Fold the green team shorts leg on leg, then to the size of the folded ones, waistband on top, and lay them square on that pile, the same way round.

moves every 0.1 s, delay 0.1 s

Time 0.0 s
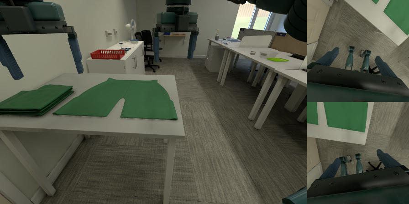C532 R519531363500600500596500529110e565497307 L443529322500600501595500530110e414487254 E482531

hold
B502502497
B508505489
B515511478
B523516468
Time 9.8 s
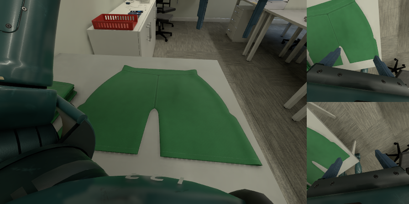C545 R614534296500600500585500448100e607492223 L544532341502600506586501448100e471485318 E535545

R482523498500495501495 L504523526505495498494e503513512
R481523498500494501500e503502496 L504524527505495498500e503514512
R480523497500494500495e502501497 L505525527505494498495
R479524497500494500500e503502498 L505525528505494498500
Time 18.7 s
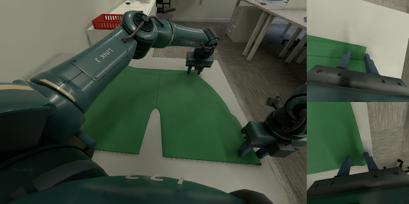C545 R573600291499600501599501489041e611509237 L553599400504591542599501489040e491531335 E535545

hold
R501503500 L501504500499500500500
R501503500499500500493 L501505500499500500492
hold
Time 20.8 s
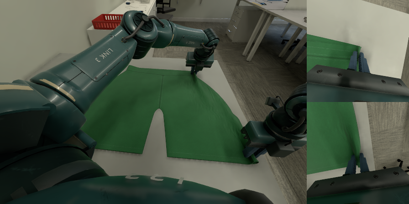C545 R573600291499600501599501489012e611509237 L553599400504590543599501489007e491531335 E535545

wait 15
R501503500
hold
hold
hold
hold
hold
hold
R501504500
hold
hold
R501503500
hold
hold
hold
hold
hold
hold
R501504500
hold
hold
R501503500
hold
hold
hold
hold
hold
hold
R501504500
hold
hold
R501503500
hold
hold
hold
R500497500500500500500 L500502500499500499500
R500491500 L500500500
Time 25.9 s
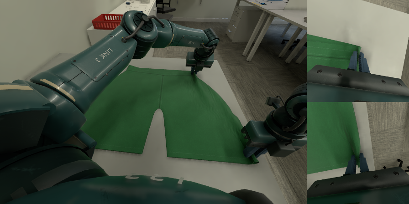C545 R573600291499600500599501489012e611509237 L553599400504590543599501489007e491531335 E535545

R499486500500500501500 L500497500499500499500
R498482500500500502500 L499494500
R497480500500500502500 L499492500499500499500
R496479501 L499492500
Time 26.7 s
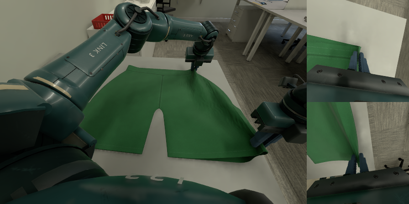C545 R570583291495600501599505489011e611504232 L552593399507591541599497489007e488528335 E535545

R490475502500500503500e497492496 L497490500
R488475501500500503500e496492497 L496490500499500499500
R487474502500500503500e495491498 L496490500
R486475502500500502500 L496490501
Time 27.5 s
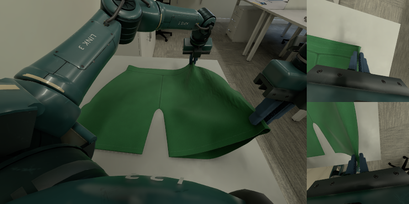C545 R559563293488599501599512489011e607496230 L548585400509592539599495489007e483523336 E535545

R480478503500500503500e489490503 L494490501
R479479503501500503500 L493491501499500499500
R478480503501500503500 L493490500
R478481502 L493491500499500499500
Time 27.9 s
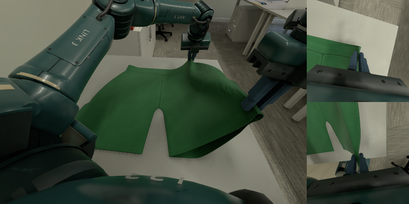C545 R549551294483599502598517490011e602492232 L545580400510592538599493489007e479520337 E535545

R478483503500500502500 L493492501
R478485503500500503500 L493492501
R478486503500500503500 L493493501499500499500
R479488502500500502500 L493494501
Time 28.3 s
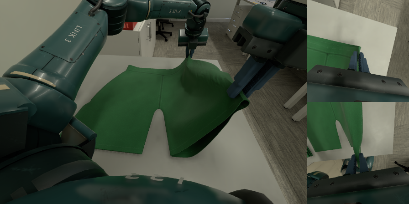C545 R540544296480598502597520490011e597490235 L542576400511592537599492489007e476518337 E535545

R480490502500500502500e488493505 L493494501
R481490502501500502500 L494494500
R482491502501500502500 L494495500500500499500
R482492502500500502500 L494496501
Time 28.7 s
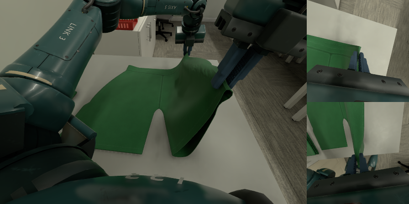C545 R531540297477597503597523490011e592487238 L540574400512592536599492489007e472517337 E535545

R484494502500500502500 L495496501
R487495501 L496496500
R493497501500500501500 L498498500
hold
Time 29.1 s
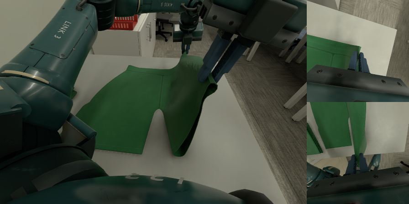C545 R525537298475597503596525490011e589486240 L538572400513592536599491489007e470516337 E535545

hold
L500500500
hold
hold
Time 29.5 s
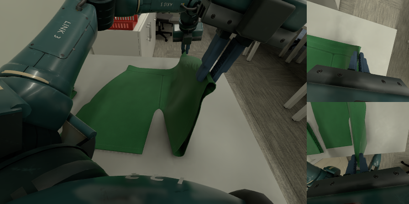C545 R525537298475597503596526490011e588487241 L537572401513592536599491489007e470516338 E535545

hold
hold
hold
hold
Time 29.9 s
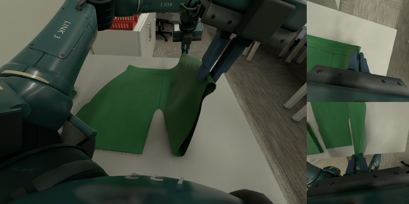C545 R525537298475597502596526490011e588487241 L537572401513592536599491489007e469516338 E535545

hold
hold
hold
hold
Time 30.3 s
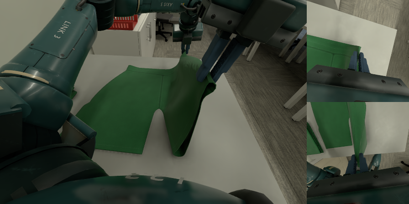C545 R525537298475597502596526490011e588487241 L537572401513592536599491489007e469516338 E535545

hold
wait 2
B498503500
B495509500
B492515500
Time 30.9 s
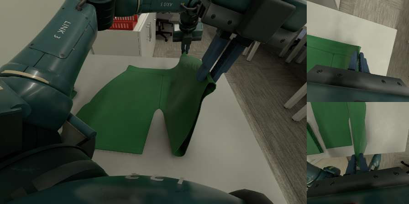C545 R525537298474597503596526490011e588487241 L537572401512592536599491489007e469516338 E535545

B489521500
B486526499
B484531499
B482534500
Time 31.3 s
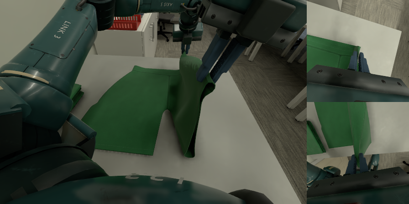C545 R525537298474597503596526490011e587487241 L537572401512592536599491489007e468516338 E535545

B482534500
B482533500
B483532499
B485529499
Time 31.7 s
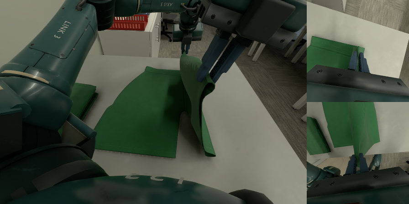C545 R525537298475597502596525490011e588487241 L537572401513592536599491489007e469516338 E535545

B487525500
B489520500
B492515500
B496508500
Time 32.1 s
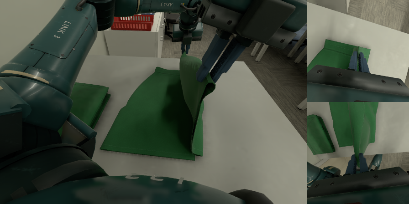C545 R525537298475597502596525490011e589487241 L537572400513592536599491489007e470516337 E535545

hold
hold
hold
hold
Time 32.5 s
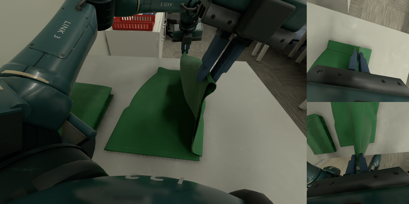C545 R525537298475597502596525490011e589487241 L537572401513592536599491489007e469516338 E535545

hold
hold
hold
hold
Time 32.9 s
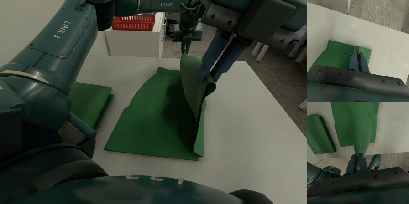C545 R525537298475597503596526490011e588487241 L537572401513592536599491489007e469516338 E535545

hold
hold
hold
hold
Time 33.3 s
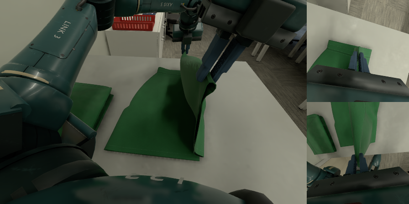C545 R525537298475597502596526490011e588487241 L537572401513592536599491489007e469516338 E535545

hold
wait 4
R496501500 L499501500500500499500
R491503500500500501500 L497502500
R488505501 L495503501500500498500
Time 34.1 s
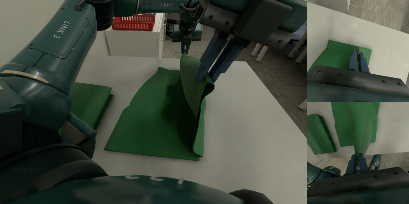C545 R523538298474597503596526490011e588487241 L537573400513592536599490489007e469516338 E535545

R487505501 L495503501499500498500
R486505501500500501500 L496503501499500498500
R485506501 L496504501500500498500
R485508500500500501500 L495504501500500498500
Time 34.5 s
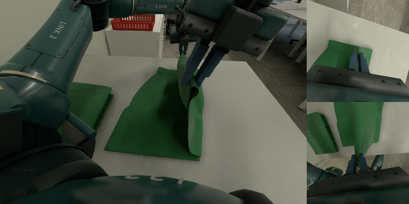C545 R518540298473596502596527489011e586487243 L535574401515592535599488489007e466516338 E535545

R484508501500500502500 L494505500499500498500
R483509501 L494505500499500497500
R483510501501500501500e490499506 L494505501499500497500
R483511501501500501500e490499505 L494505501499500497500
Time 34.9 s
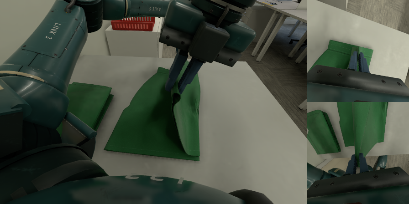C545 R510544299471596503595529489011e582488247 L533576401519592535598483489007e462517339 E535545

R483511501500500502500e490502507 L495505501500500497500
R482513501500500502500 L495506501500500497500
R482514501500500502500 L493507501499500497500
R483515500500500502500 L493507501499500497500
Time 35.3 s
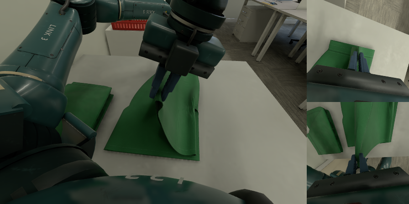C545 R503549299469595503595531490011e578488250 L530578401523591534597479489007e458518339 E535545

R483515501500500502500 L494507501499500497500
R482517501501500502500 L494506501499500497500
R482518501501500502500 L493507502499500496500
R483519500500500502500 L494507501499500496500
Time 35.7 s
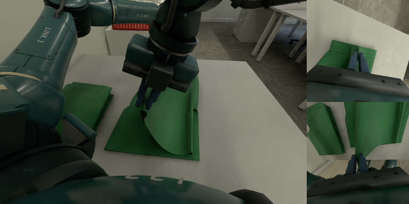C545 R495557300467594504594533490011e574491254 L527581402527591532596474490007e453520340 E535545

R484520500500500502500 L494507501499500497500
R485520500500500502500e490505508 L495507501500500497500
R486521500500500502500e490505508 L495508501500500497500
R488520501e491507508 L495507501499500497500
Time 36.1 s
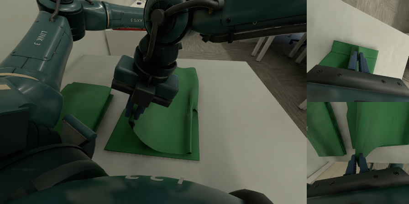C545 R488565300464593504593536490011e569494258 L525585402532589532595469490006e449523340 E535545

R490520501500500501500e491508508 L496507501499500497500
R490520500 L496507501500500497500
R491520500 L496507501500500497500
R492520500 L497506501500500497500
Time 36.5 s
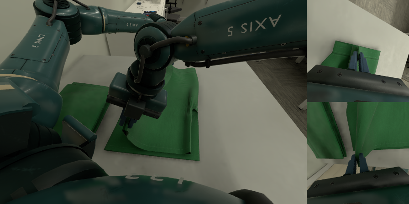C545 R484575300463593503592537490011e565497262 L523588402536588531593465490006e446525340 E535545

R492519500 L497506500500500497500
R493518500 L497506500500500498500
R494518501 L497506501500500498500
R495517500 L498506501500500498500
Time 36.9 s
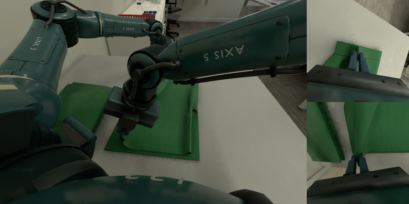C545 R480583301463593504592537490011e561501265 L521591402539587530592462490006e443527340 E535545

R495517500 L498506501499500498500
R496516500e499513507 L498505500499500498500
R497515500e503517508 L498504500500500498500
R498513500e502515507 L499504500
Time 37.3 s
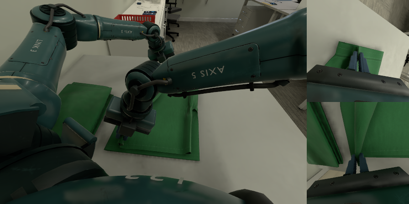C545 R478590301463593504592537490011e559505268 L520593403542586530591459490006e441529340 E535545

R498511500e500511505 L500504500500500499500
R499507500
hold
hold
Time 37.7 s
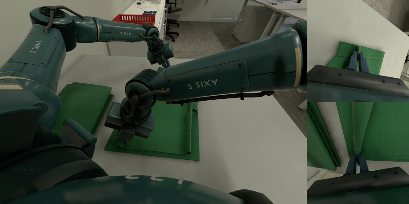C545 R478594301463593504592537490011e559510270 L520594403543585530590458490006e441530340 E535545

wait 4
R499501499500499501500 L499500500500500498500
R499501498500499502500 L499501500500499497500
R499502497499499502500 L499501501500499497500
R499502496498499502500 L499501501500500497500
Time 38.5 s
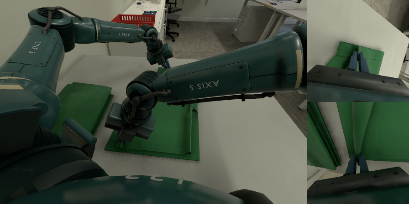C545 R478594300461592503592539490011e560511270 L520594402545584530589456491006e439530340 E535545

R498503496498499502500 L498501501499500496500
R498503496499499502500 L498501500499500496500
R498502496499499502500 L499501500500500497500
R499501497499499502522 L500500501500500498526
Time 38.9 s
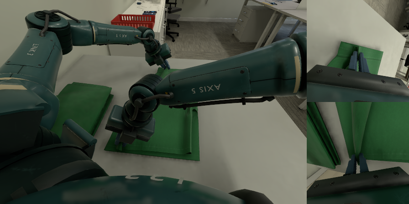C545 R477596299459591501591541491011e561513271 L519595403549582529587451491006e437532339 E535545

R499501498 L500500501
hold
hold
hold
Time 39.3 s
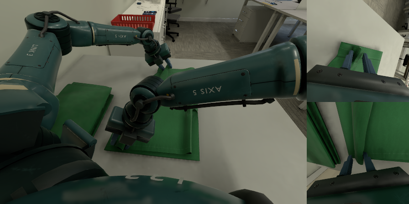C545 R477596298457590500590542491033e562514271 L519595403550581529586450491029e437532339 E535545

hold
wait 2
R499500501500500501500 L499500499500500502500
R498500501 L499500499501500505500
R497499501500500502500 L499499499501500507500
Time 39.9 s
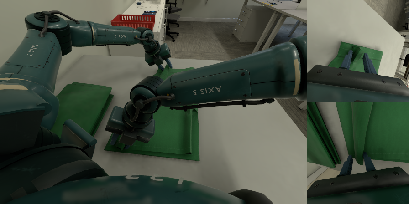C545 R476596298457590500590543491033e562514271 L519595403549582529587451491032e437532339 E535545

R496499501500500502500 L499499499501500507500
R496500502500500502500 L498499499501500508500
R495500502500500502497 L497498499501500509500
R495500502500500503500 L496498500501500510500
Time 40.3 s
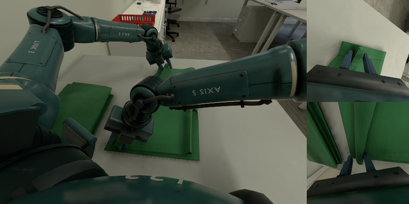C545 R475596299455589500589545491033e562515272 L519594402542586530591459490032e440529340 E535545

R495499501500500503500 L497499500501500511500
R495499502500501503500 L497499500501500511500
R494500502500501503500 L496500500501500511500e515489500
R493500502500500502500 L496500500501500509500e512492500
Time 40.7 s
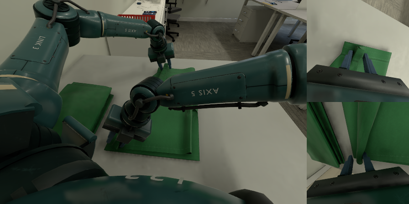C545 R473595300451587500587549491030e563517272 L517594402526591532597476490032e445526340 E535545

R494500501500500502497 L496500500501500506500
R493500501500500503500 L494500500500500504500
R493500502 L492500500500500504500
R493499502501500502500 L491500500501500504500
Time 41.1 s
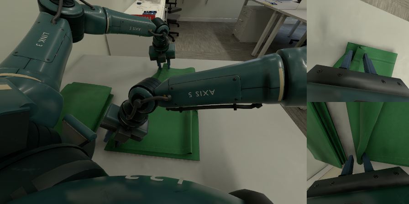C545 R470595300448585500585552490027e562519273 L515594402517593533598486489032e448524340 E535545

R493500501501500503500 L489500500501500504500
R494500501 L488500500500500504500
R494500502500500502497 L487500501500500503500
R494500501500500502500 L487500501500500503500e492504500
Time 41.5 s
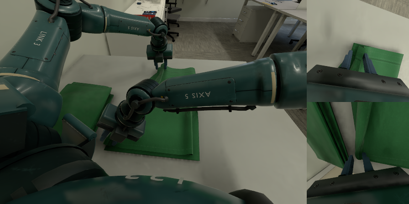C545 R467595301445583501583555491027e561521274 L511593402512593534599491489032e447523340 E535545

R494500501500500502500 L488500500500500503500e492505500
R495500501500500502500 L489501501500500503500
R495500501500500502500 L489500501500500503500
R496500501 L489500501501500503500
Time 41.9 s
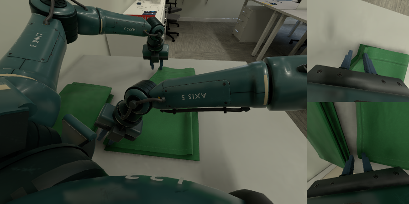C545 R465596301442582501581557491024e560523274 L505594402507594533599496489032e444524340 E535545

R496500501500500501500e502507501 L491500501
L495500501
hold
hold
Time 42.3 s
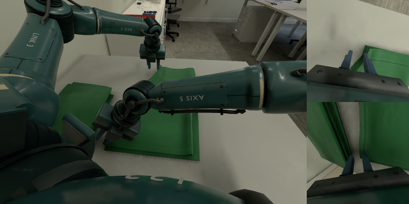C545 R463595302441581501580559491024e560525275 L502594403504594534599499489032e442524339 E535545

hold
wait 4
R500496500501500501500 L499498500499499501500
R501493500 L497496500499498501503
R503491499 L496493500499498500500
